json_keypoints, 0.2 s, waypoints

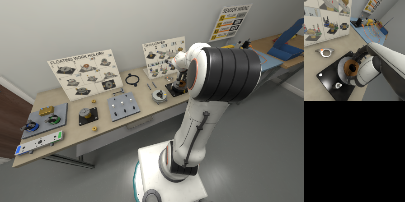R 579 -260 911, 1 0 -100, 50 -86 1, 71, tips 21 19 177, 34 111 178, 8 110 178, -14 61 80, -31 59 72. Base. Camera 14 137 1478, 60 -15 -78, -24 -97 0
{"arm": {"points": [578.6, -259.7, 1030.9, 556.6, -220.7, 910.7, 602.3, -299.3, 911.2], "thumb": [20.9, 18.6, 176.5], "index": [33.7, 111.1, 178.3], "middle": [8.4, 110.4, 178.1], "ring": [-14.3, 61.4, 79.7], "little": [-31.0, 58.9, 72.2]}, "base": [0.0, 0.0, 0.000]}

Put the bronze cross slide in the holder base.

{"arm": {"points": [578.5, -259.7, 1031.2, 556.5, -220.7, 911.0, 602.1, -299.0, 911.4], "thumb": [20.9, 17.4, 176.5], "index": [33.7, 112.1, 178.3], "middle": [8.4, 111.4, 178.0], "ring": [-14.5, 61.8, 79.3], "little": [-30.3, 58.5, 72.7]}}
